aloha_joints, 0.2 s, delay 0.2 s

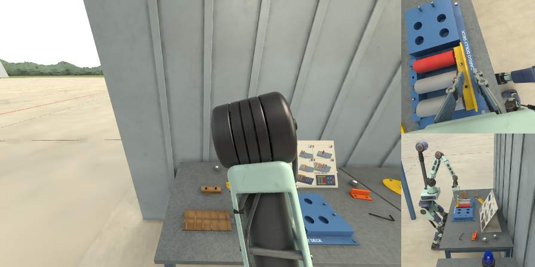R joints -33 23 -50 133 -20 27 95, 367 -195 75, 0 -46 -89, -100 1 -1, 26. Torso joints 301. Base. Camera 13 135 664, 91 0 -41, 0 -100 0
[-0.583, 0.408, -0.874, 2.316, -0.348, 0.463, 1.657, 0.19, 0.301, 0.000, 0.000, 0.000]

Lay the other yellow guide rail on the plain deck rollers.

[-0.628, 0.354, -0.861, 2.179, -0.330, 0.644, 1.613, 0.19, 0.301, 0.000, 0.000, 0.000]
